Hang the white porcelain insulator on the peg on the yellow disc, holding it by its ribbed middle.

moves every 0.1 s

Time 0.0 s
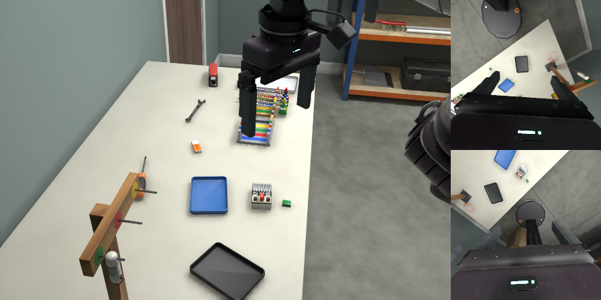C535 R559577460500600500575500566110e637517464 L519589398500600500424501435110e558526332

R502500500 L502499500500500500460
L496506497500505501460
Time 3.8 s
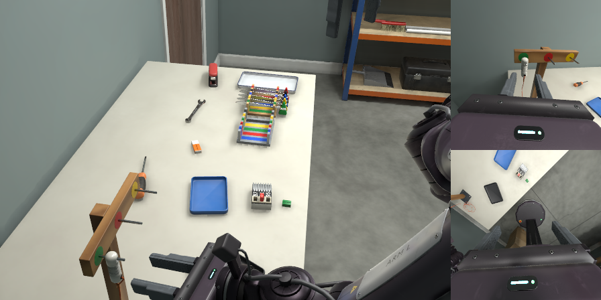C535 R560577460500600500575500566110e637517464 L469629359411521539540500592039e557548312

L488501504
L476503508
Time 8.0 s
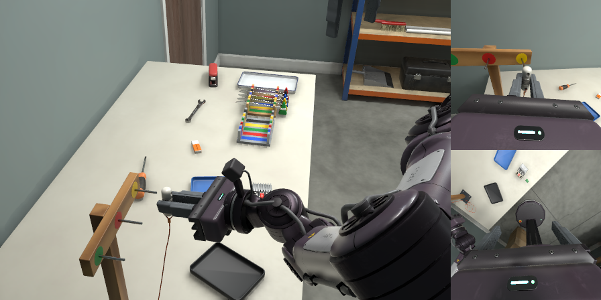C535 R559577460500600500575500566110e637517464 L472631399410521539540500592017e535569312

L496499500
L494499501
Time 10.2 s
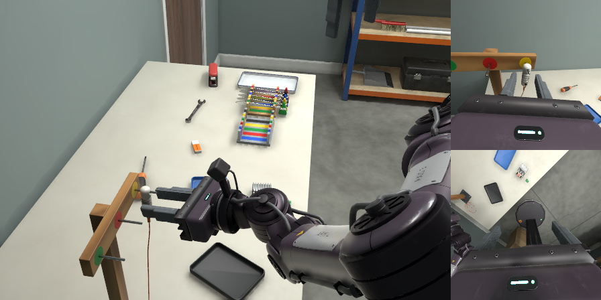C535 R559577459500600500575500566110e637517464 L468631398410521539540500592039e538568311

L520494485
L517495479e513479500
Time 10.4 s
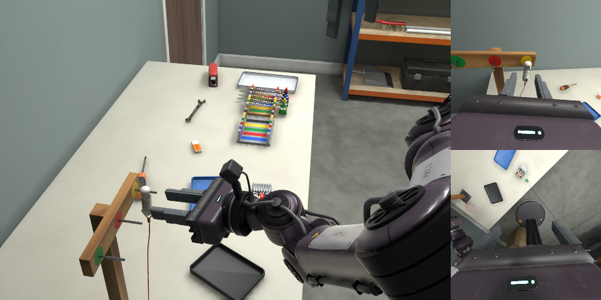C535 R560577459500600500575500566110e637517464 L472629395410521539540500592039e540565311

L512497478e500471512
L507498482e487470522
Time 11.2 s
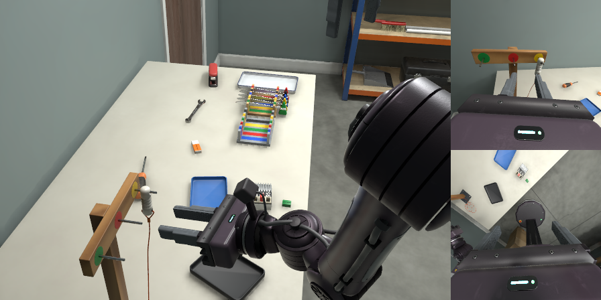C535 R560577459500600500575500566110e637517464 L476628384410521539540500592039e537549321

hold
hold
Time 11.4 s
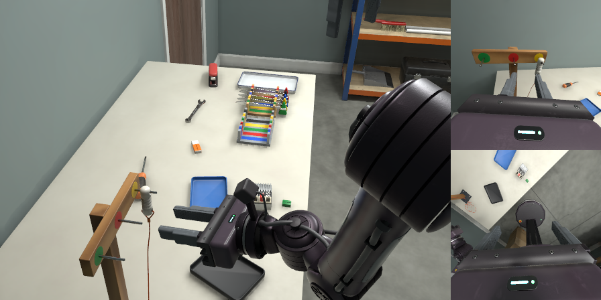C535 R560577459500600500575500566110e637517464 L476628384410521539540500592039e537549321

hold
L502499500
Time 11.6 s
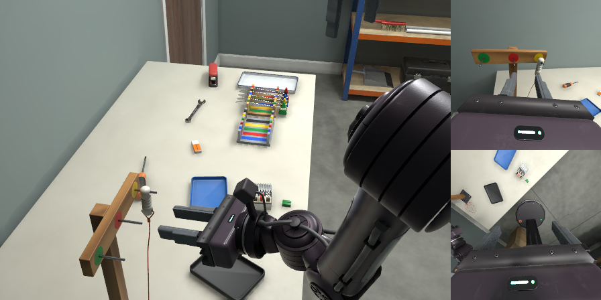C535 R559577460500600500575500566110e637517464 L476628384410521539540500592039e537549321

hold
hold
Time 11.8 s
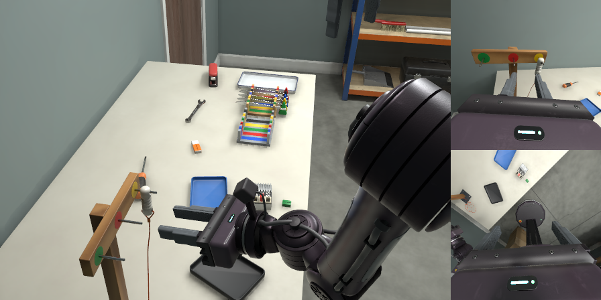C535 R559577459500600500575500566110e637517464 L476628384410521539540500592039e537549321

hold
hold
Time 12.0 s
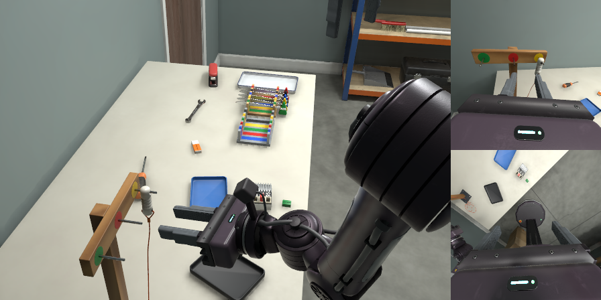C535 R560577459500600500575500566110e637517464 L476628384410521539540500592039e537549321

hold
hold
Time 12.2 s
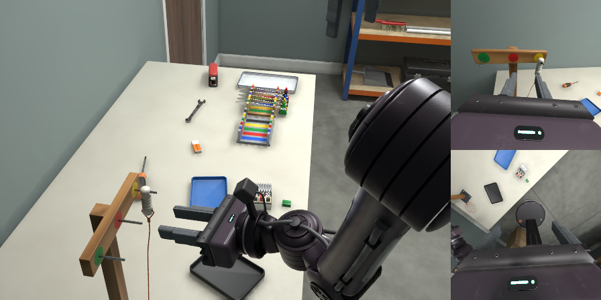C535 R559577459500600500575500566110e637517464 L476628384410521539540500592039e537549321

done
